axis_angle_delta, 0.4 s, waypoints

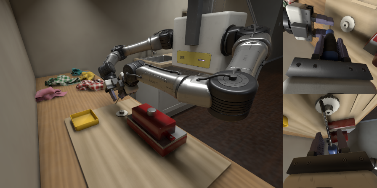R 457 -168 108, 0 67 -74, -100 0 0, 34. L 457 -103 165, 0 -70 -71, 0 71 -70, 29. Base. Camera 750 484 427, -52 -76 -40, -82 57 -3

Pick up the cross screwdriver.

right position: 0.0 -1.0 1.1; gripper: 3.4
left position: 0.0 0.0 0.0; rotation: -0.99 -0.16 0.05 0.1; gripper: 0.0
